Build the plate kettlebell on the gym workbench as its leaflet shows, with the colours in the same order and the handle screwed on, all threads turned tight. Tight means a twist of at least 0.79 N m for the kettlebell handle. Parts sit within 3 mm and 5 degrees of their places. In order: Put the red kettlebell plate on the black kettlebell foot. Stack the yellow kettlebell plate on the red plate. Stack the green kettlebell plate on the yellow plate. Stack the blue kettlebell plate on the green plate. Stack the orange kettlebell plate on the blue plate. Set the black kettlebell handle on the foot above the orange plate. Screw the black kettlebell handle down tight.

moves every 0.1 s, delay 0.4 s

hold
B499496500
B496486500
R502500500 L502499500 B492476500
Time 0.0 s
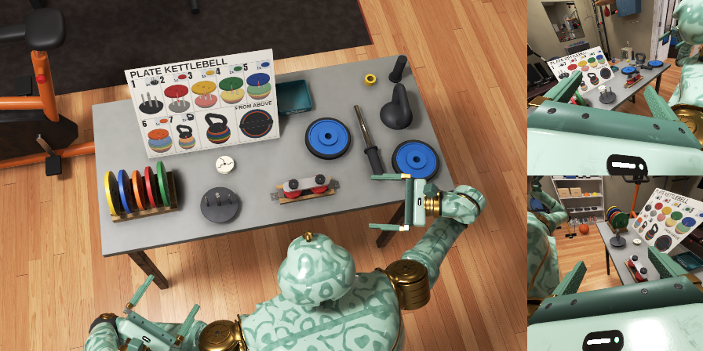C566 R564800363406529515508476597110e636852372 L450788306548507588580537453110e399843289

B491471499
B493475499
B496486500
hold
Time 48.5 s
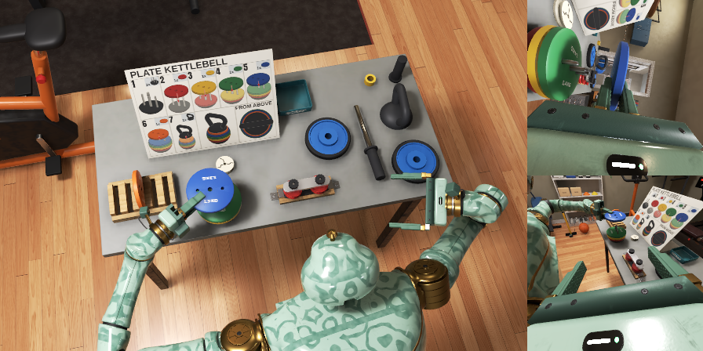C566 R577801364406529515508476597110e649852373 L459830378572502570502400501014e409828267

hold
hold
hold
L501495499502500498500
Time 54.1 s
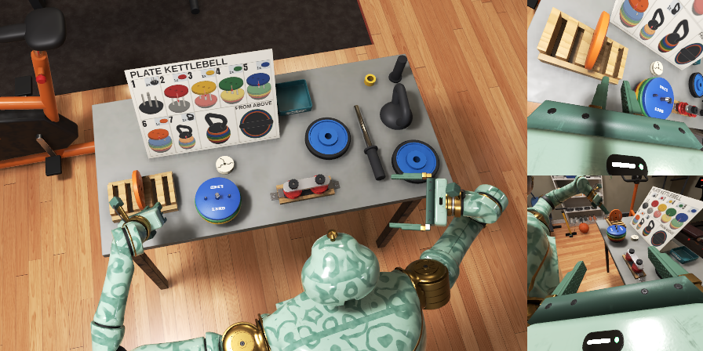C566 R577800364406529515508476597110e649852373 L422839373506574567593472523023e409822268

L490498504501500509500
L497499501
hold
hold
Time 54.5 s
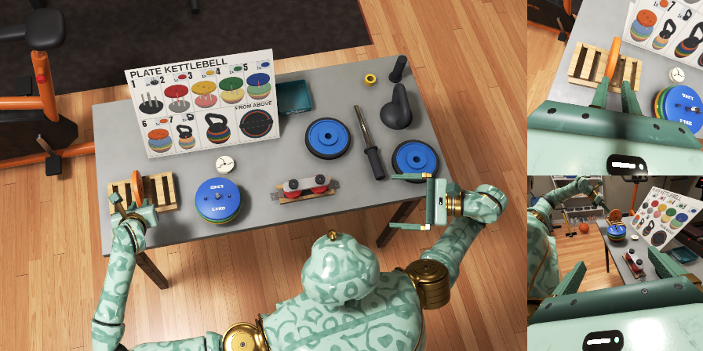C566 R577800364406529515508476597110e649852373 L413837376489572569598495521023e409822269

L499506506
L497513512500501499500
L496518517
L496518518
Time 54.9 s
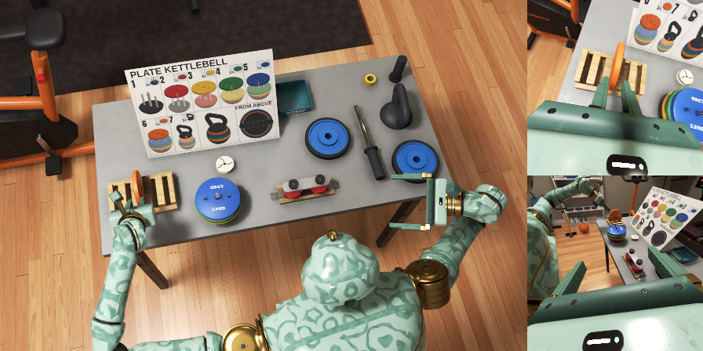C566 R577800364406529515508476597110e649852373 L411837376485571569598501521023e409821270

L497516516
L498513513
L499508507
L499502502
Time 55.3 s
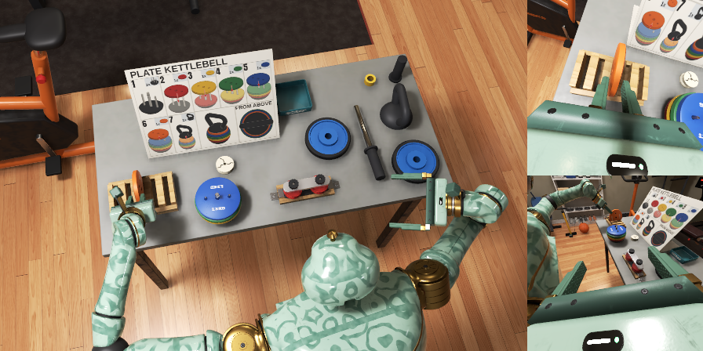C566 R577800364406529515508476597110e649852373 L410843382487571569598500520023e409822273

hold
L500499500500500500477
hold
hold
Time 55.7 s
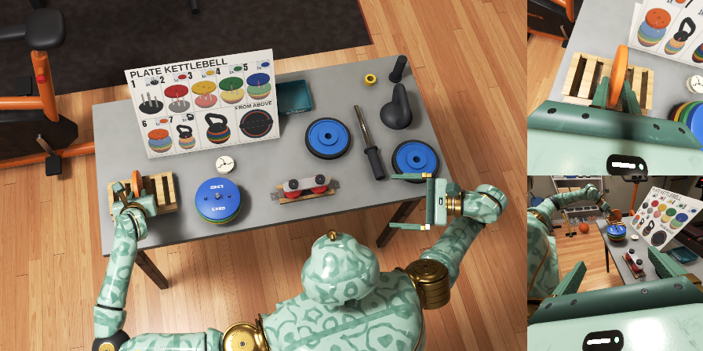C566 R577801364406529515508476597110e649852373 L409847387487571569598500519023e408823277

hold
hold
hold
L501491495
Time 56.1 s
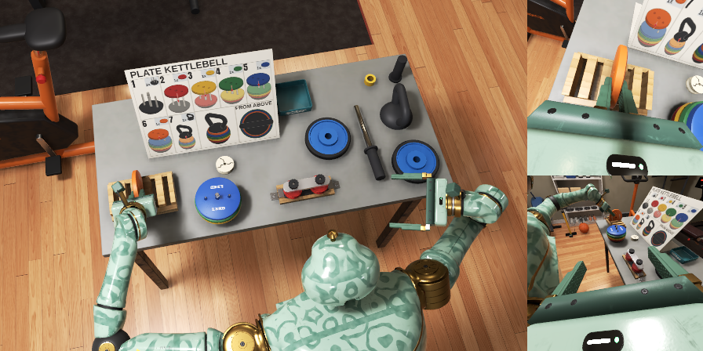C566 R577800364406529515508476597110e649852373 L409847387486571569598500519014e408823277

L502481491
L503468486
L505460484503500500500
L508459483504501496500
L511466486505503491500
L514476489506504487500
L517484492506504484500
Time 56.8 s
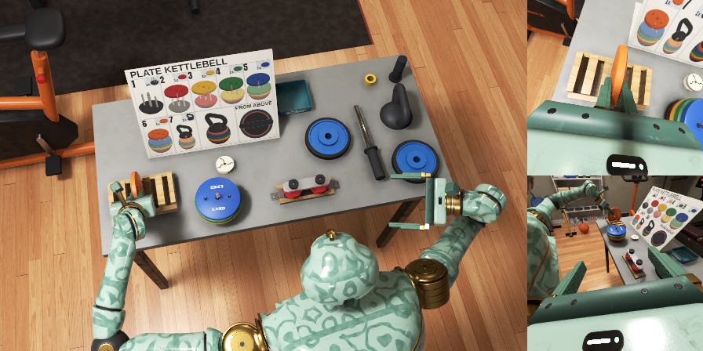C566 R577800364406529515508476597110e649852373 L409843384487573567598500520014e408822276

L518488493505503482500
L518490494505503482500
L518491495505503482500
L518492496504504482500
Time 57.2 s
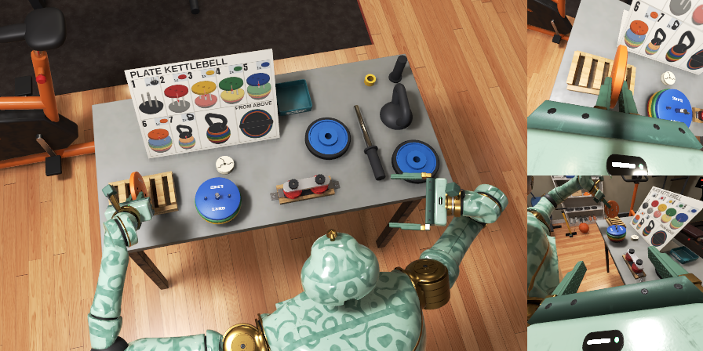C566 R577800364406529515508476597110e649852373 L413831378498571570598487516014e409820272

L518493496504504482500
L518493496504503482500
L519493496504503482500
L519493496504503481500
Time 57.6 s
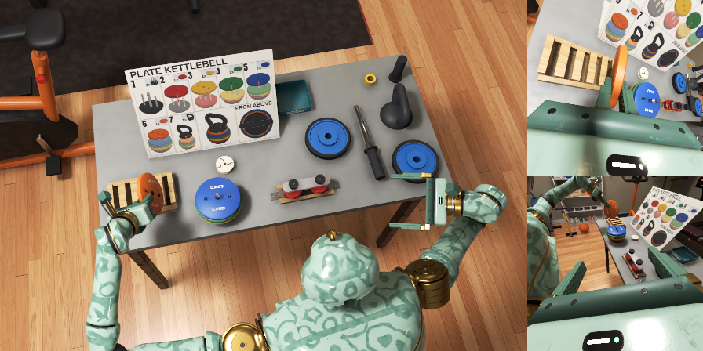C566 R577800364406529515508476597110e649852373 L421829376520565573591461511014e409821268

L520493496504503481500
L520493496503503481500
L521493497503503481500
L521493497503502481500
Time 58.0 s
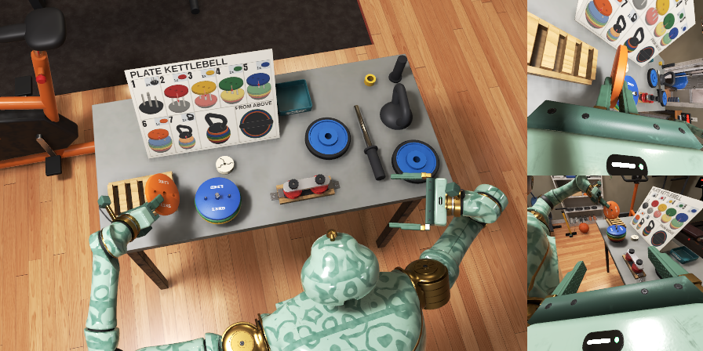C566 R577800364406529515508476597110e649852373 L428828375537557573580441505014e409822266

L522493497502502481500
L522493497501503481500
L522494498501503480500
L522495499501502480500
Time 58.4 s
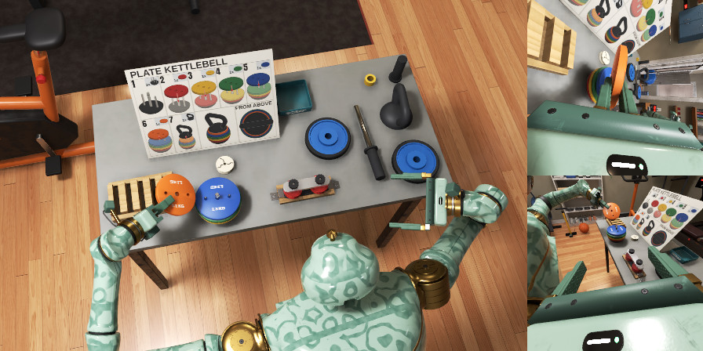C566 R577800364406529515508476597110e649852373 L437827374556540573559419499014e410823263

L523496500500501481500
L523497502500501481500
L524502504499501481500
L523506507499501483500
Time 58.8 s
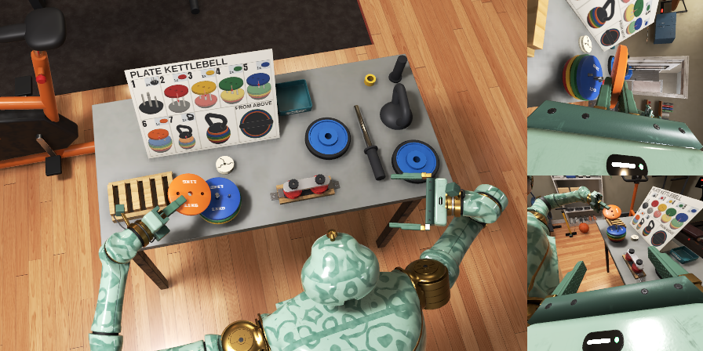C566 R577800364406529515508476597110e649852373 L445827374566525571538408497014e410824262

L519510508500501490500
L514513508
L508510506501500498500
L504506503
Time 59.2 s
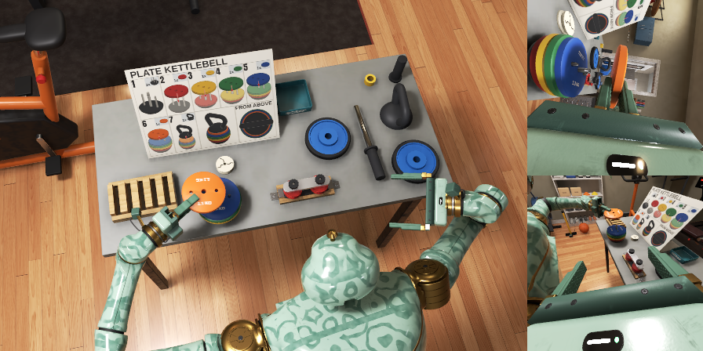C566 R577800364406529515508476597110e649852373 L456827375571505570508400499014e410825264

L502503500
L501502499
hold
L501497499
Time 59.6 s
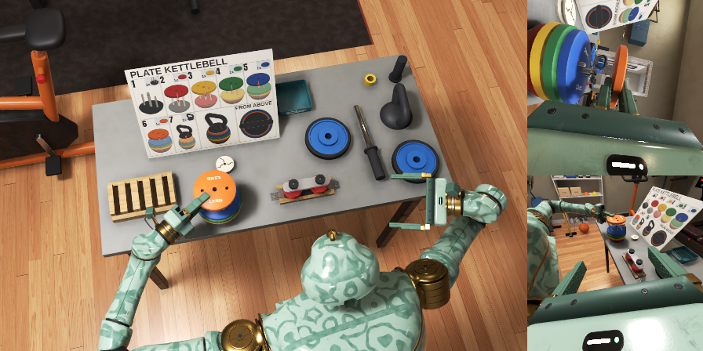C566 R577801364406529515508476597110e649852373 L462833379572500570500400500014e409828268

L501496499502500498500
hold
hold
hold
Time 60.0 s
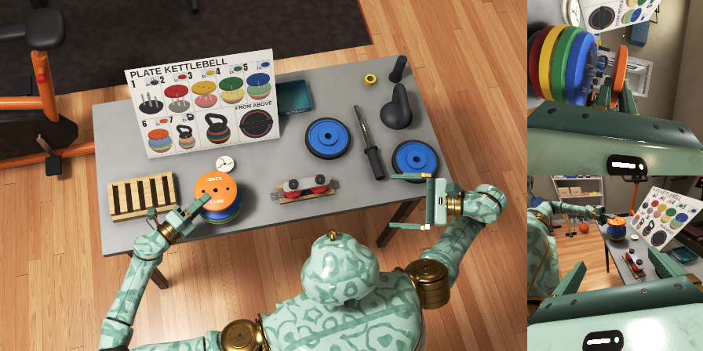C566 R577801364406529515508476597110e649852373 L462836379572500570500400500014e409829269

hold
L501496499
L501495499502500498500
hold
hold
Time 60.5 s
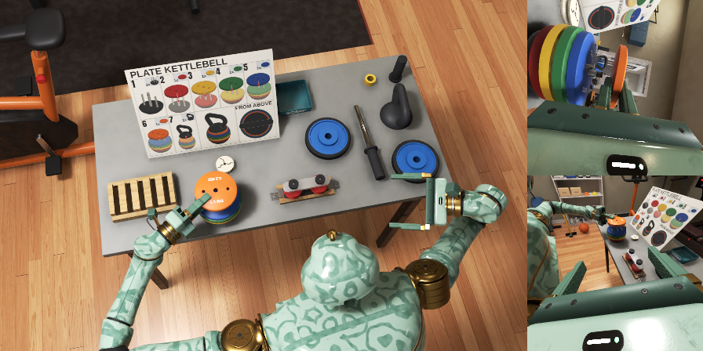C566 R577801364406529515508476597110e649852373 L462835379571499570499400500014e409829269

L501496499
hold
L501497499501501499500
L501499499501502500500
L500502500501502501500
L500506500501501500500
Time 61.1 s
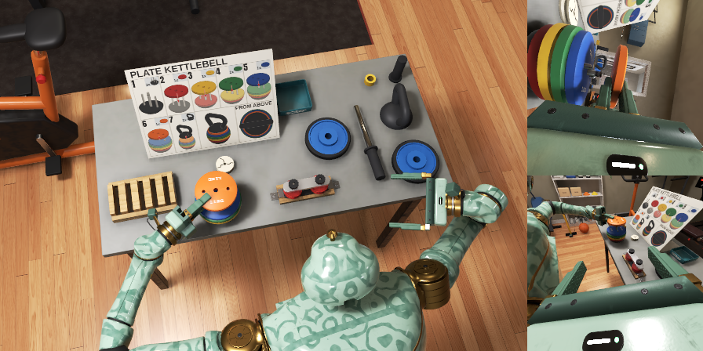C566 R577801364406529515508476597110e649852373 L462835379571498570498400499014e409829269

L501508499
L501507499
L501504500
L501503500
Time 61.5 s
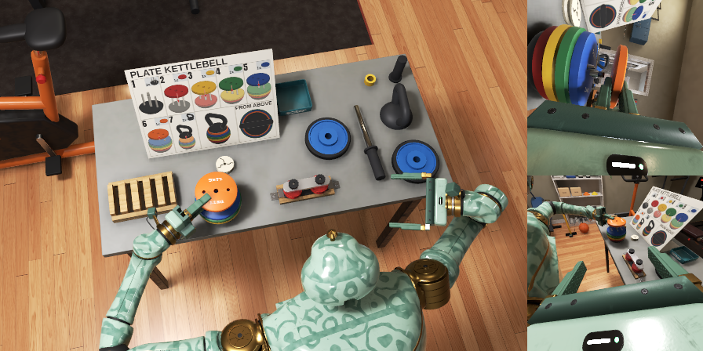C566 R577801364406529515508476597110e649852373 L462837379573500568501400500014e409829269

L500501499
L500499499
hold
hold
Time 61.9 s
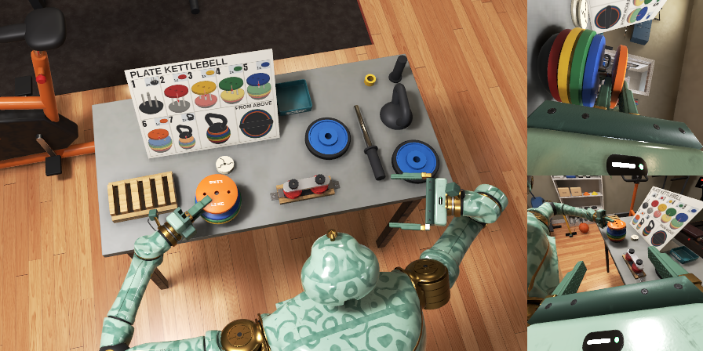C566 R577801364406529515508476597110e649852373 L462841379573500568500400500014e409830270

L501498499500500500510
L501498499500500500505
hold
hold
hold
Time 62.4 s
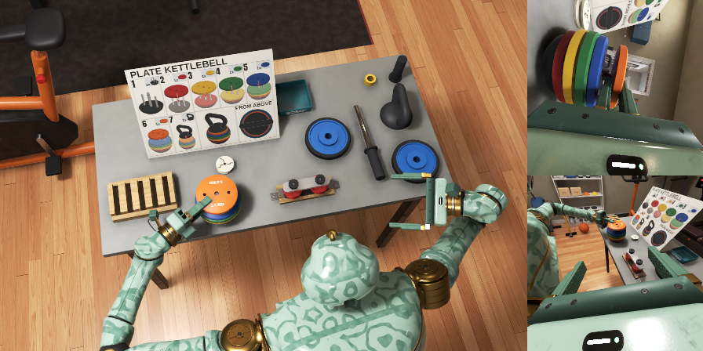C566 R577801364406529515508476597110e649852373 L462842379573500568500400500014e409830270

hold
L500496499499500501500
L500496498495500505500
L498495496493500508506
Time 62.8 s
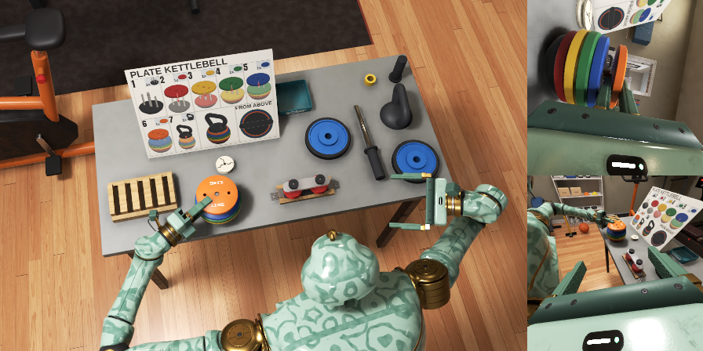C566 R577801364406529515508476597110e649852373 L462842379573502568501400501015e409830270

L496496494492500510500
L494498492491500510500
L492498491491500510500
L491498491491500510500
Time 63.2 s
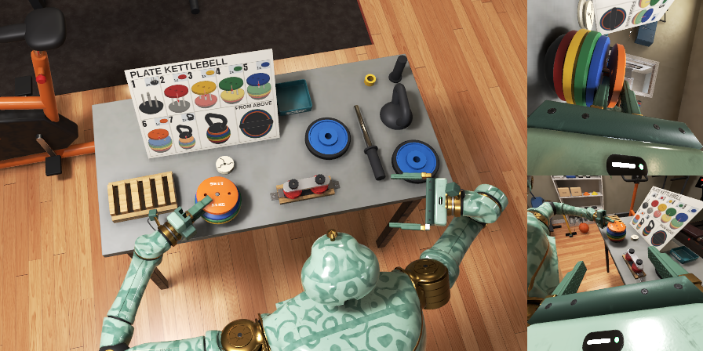C566 R577801364406529515508476597110e649852373 L462842379573505568503400503020e409829270

L492498491491499510500
L492498492490499511500
L493498492490500511500
L491495492491500510500e499493503
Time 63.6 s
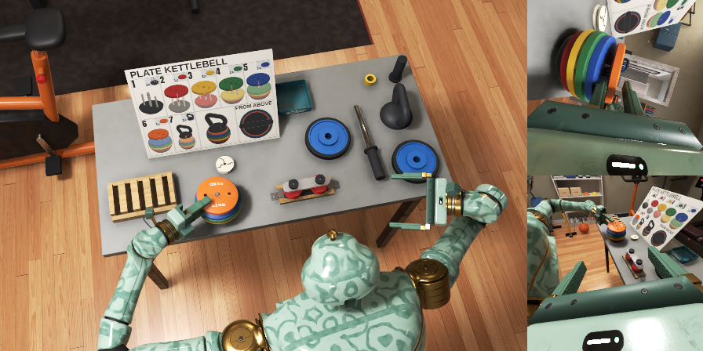C566 R577801364406529515508476597110e649852373 L461842377571524566517403516027e409826269

L490491489492500509500e499490501
L492492491493500507500e500493501
L496496496
L499499499499500501500
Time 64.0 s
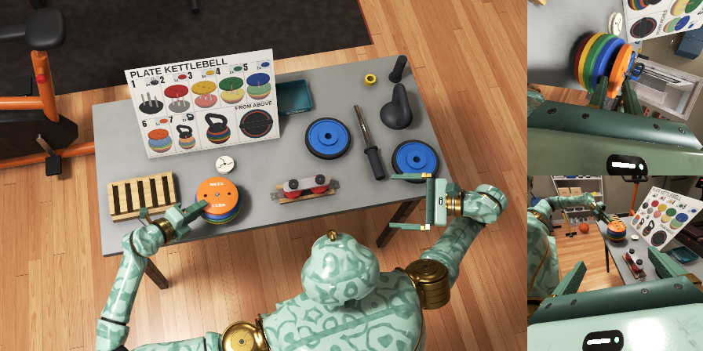C566 R577801364406529515508476597110e649852373 L457842374566544561532410530027e409824269

hold
hold
hold
hold
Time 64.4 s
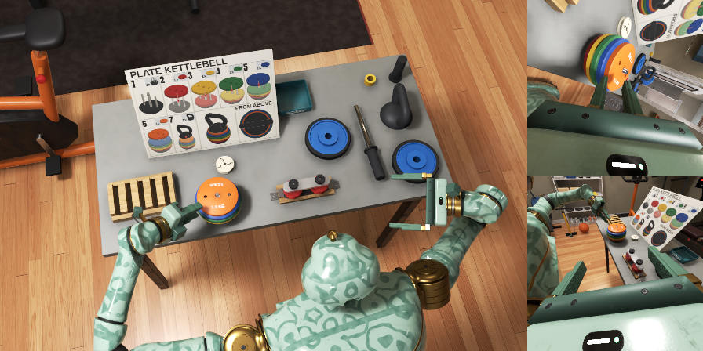C566 R577801364406529515508476597110e649852372 L454839371560557556542418539026e409822269

L501501500
hold
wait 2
R500498499 L500498499
R501495498e507495493 L500494499e500498500
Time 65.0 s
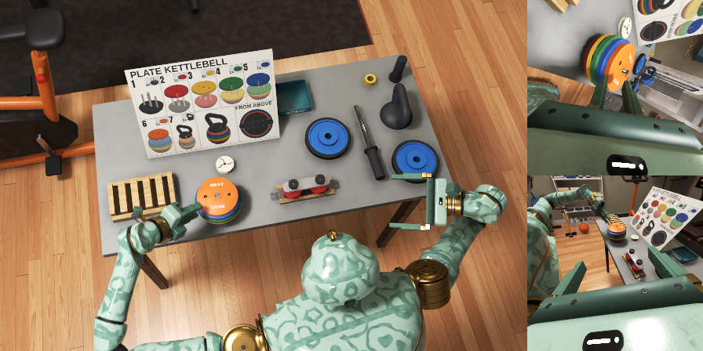C566 R577800364406529515508476597110e649852373 L454839371560557556542418539026e409822269

R501489498e511490487 L500489499e501493500
R501484497e512485484 L501484498e501488499
R501481497501500500500e511481484 L501480498e502483499
R500477498e511476484 L500476499501500501500e502482500
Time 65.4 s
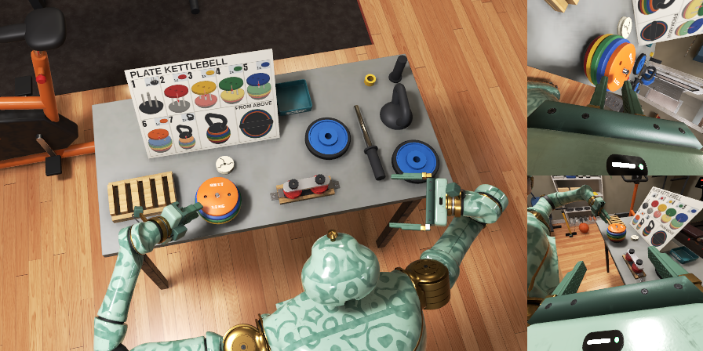C566 R577800364406529515508476597110e649852373 L454839371560557556542418539026e409822269

R500472499e511471485 L500471499e502480500
R501471499e510471486 L500472498500500500500e503479501
R501474499e509473486 L500474499e503478500
R500475499e508474487 L500475500e503479501
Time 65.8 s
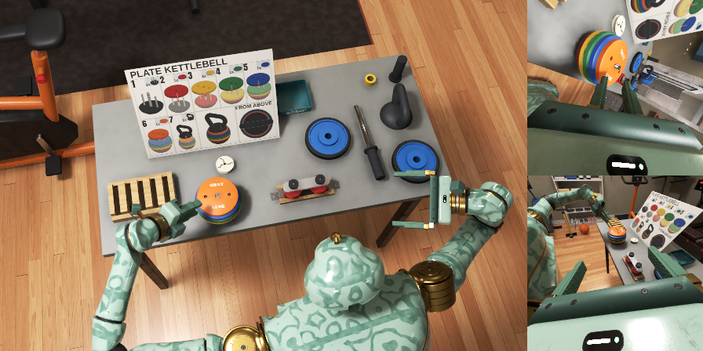C566 R577793363406529515508475597110e654845367 L454832371560557556542418539026e409817269

R500476499e506476488 L500476500e503479500
R500476500e506476489 L500477499e503479500
R500477500e506476489 L500477499e503479500
R501478500e505478490 L500478500e503480500
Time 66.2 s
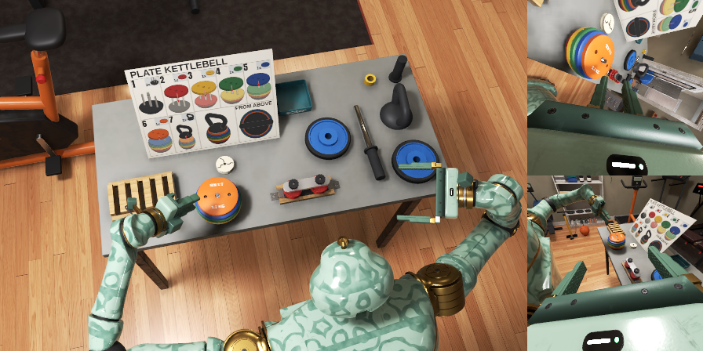C566 R577782363406529515508475597110e658833361 L454820370560557556542418538026e410809269

R501478499e505477490 L500478500e503480500
R500477499e505475490 L500477499e503480500
R500476500e505474490 L500476499e503479500
R500476500e505475490 L500477500e503479500
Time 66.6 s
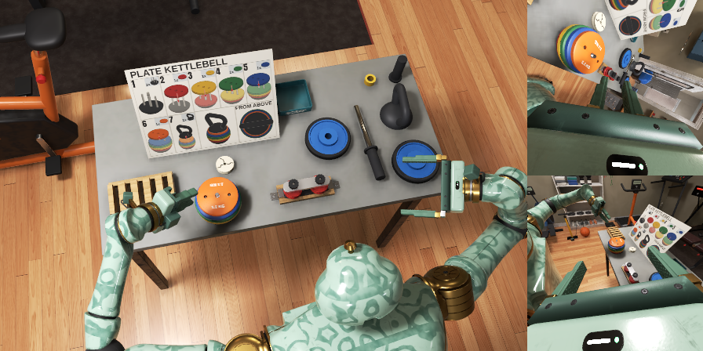C566 R577772363406529515508475597110e661822356 L454810370560557556542418539026e412800269

R500477500e505475490 L500478500e503478500
R500476500e505474491 L500476500e503478501
R500477500e505475491 L500477500e503479501
R500477500e505474491 L500477500e503479501
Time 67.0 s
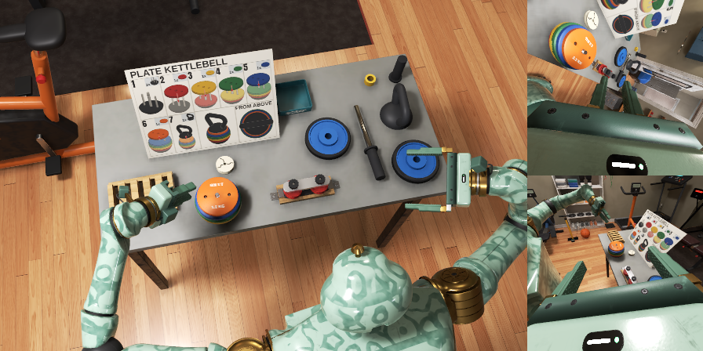C566 R577762363406529515508475597110e663812352 L454801370560557556542418538026e413791270

R500477500e505474491 L500478500e503479501
R500477500e505473491 L500477500e503479501
R500476500e506472491 L500476500e503479501
R500478500499500500500e506473491 L500478500e503480501
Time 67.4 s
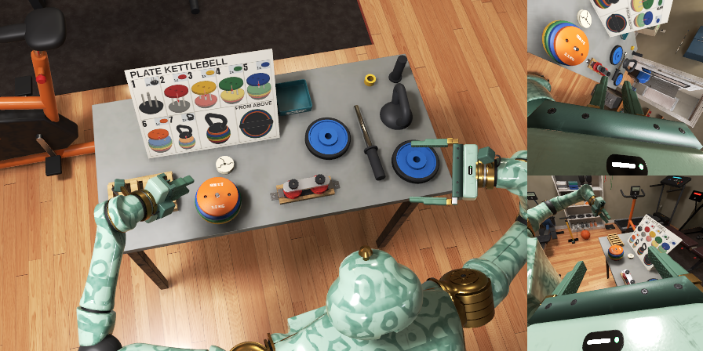C566 R577754363406529515508475597110e665800348 L454793371560557556542418539026e414782270

R500481501e505476490 L500482500e503481501
R500485501e505481490 L500486500499500500500e503483500
R500491500e505486492 L500491500
R500495500e505491495
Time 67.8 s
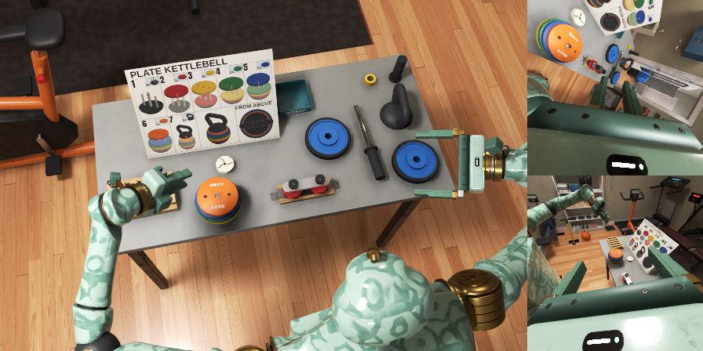C566 R577743363406529515508475597110e667789345 L454782371560557556542418539026e416773270

Re503496498
hold
hold
L500498499
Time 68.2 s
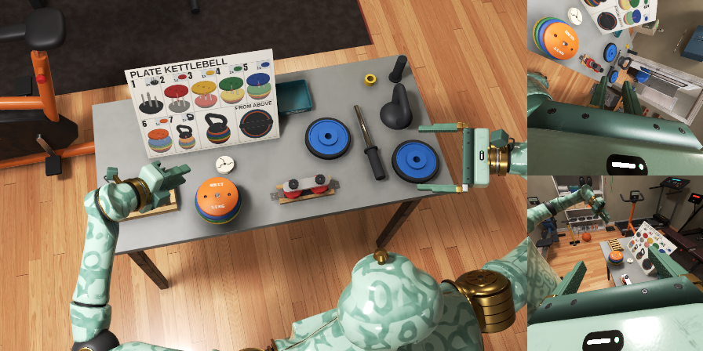C566 R577738364406529515508476597110e669780341 L454777371560558556542418539026e417767270

hold
B501500502
B505500506
B509500510
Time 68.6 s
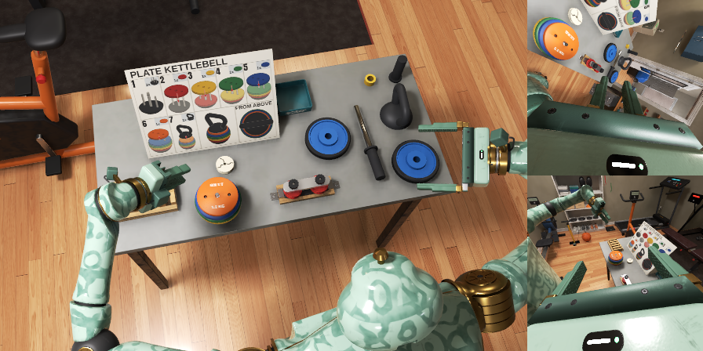C566 R577738364406529515508476597110e670779340 L454777371560558556542418539026e417767270

B512499515
B516499519
R500500500 B519499524
B522499527
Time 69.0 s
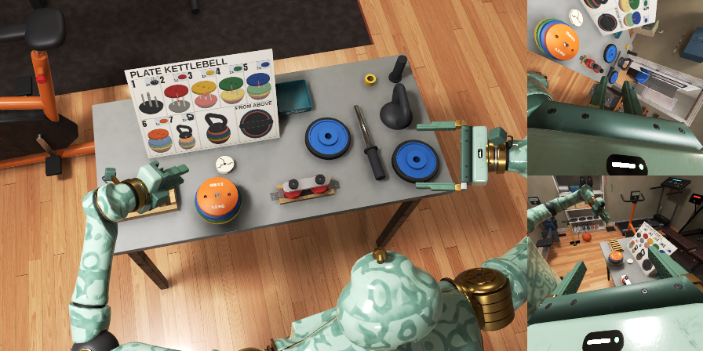C566 R576738365405529514507476597110e669779342 L452777371559558557542418540026e416767270

B525499530
B528499532
B529499534
B530499537
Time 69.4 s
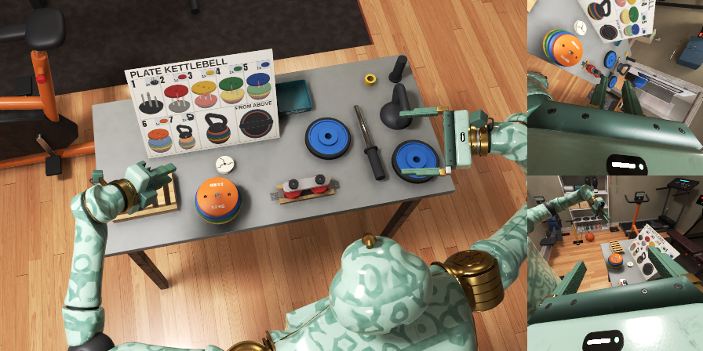C566 R567738373405529508501476597110e663779354 L444777371555558560539418542026e415767269

B530499537
R500499499 B530499537
B531499537
B529499535
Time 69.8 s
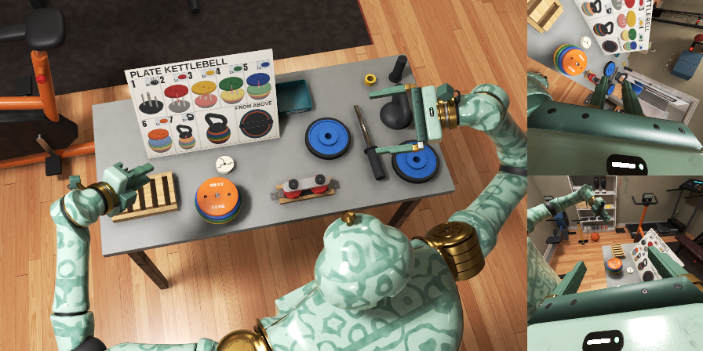C566 R553738385404529499492476597110e651779374 L431777372549558565535418546026e411766267

B528499533
B526499532
B523499528
B520499524
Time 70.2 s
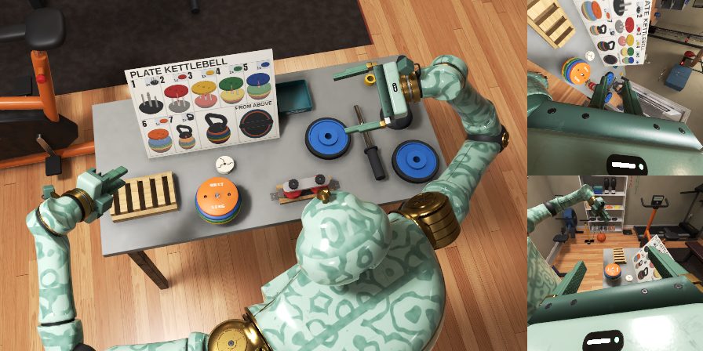C566 R536738396405529489481476595110e634779396 L416777370542558570530418549026e408766263

B518499521
B514499517
B510499512
B506499507
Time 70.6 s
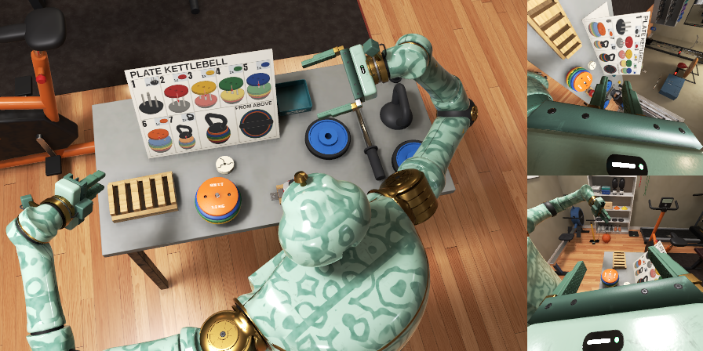C566 R522738404407530480473476593110e619779414 L404777367536558573525418552026e406766260

hold
hold
hold
hold
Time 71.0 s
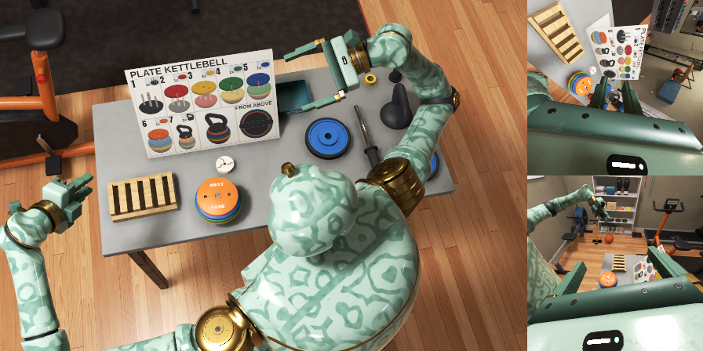C566 R514738408408530476469476592110e609779423 L398777365533558575523418553026e404766258

L500500500
hold
hold
hold
R500500500
